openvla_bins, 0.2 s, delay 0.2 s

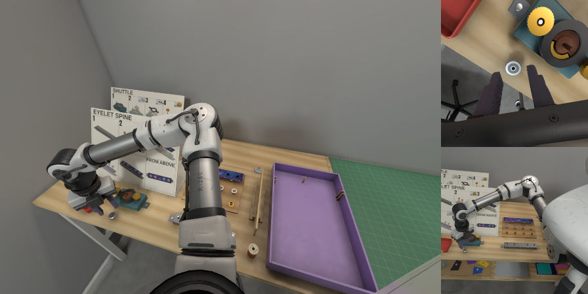R -393 212 573, 0 75 66, 82 -38 43, 34. Base. Camera 591, 0 -76 -65

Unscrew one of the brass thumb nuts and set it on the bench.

128 108 142 127 196 187 77 128 128 128
